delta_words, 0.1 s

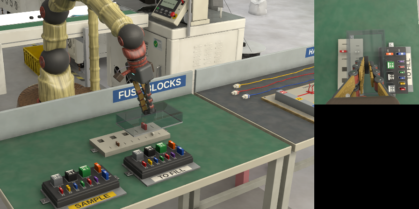R -15 685 1552, 22 96 17, 58 1 -81, 11. Base. Camera 848, 1 40 92, 100 -2 0

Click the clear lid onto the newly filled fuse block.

R right 16 down 2 near 53 cw 1 close 11
